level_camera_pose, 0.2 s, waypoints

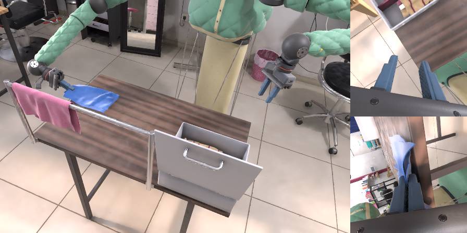R -458 866 1053, 88 34 -33, -32 94 12, 3. L 403 582 752, -18 98 -8, -40 0 91, 36. Camera 1653, 7 69 72, 100 -10 0
R385716513588534467468594512003 L601645438482598492460500591036

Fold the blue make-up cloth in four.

R383713514584544468458590515004
